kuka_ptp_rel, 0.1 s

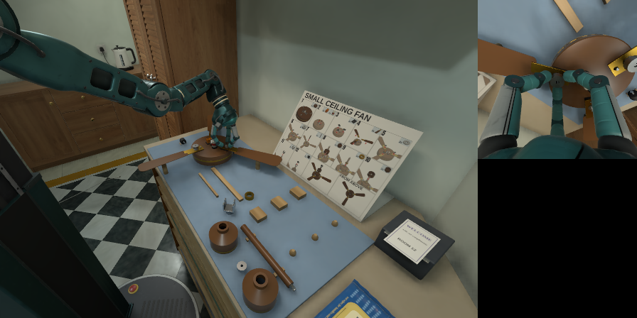R joints -57 48 45 -40 -99 -83, 424 402 93, 0 0 -100, -72 69 0, 23, tips 0 -20 152, 18 10 152, -16 9 151. Torso joints 769. Base. Camera 441 -378 566, 3 81 -58, 100 -6 -2

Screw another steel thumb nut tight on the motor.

PTP_REL {A1 0.29, A2 -3.21, A3 6.20, A4 1.76, A5 5.21, A6 -11.23}
GRIP(27.9)
SET_thumb({thumb_x 0.0, thumb_y -1.2, thumb_z 0.2})
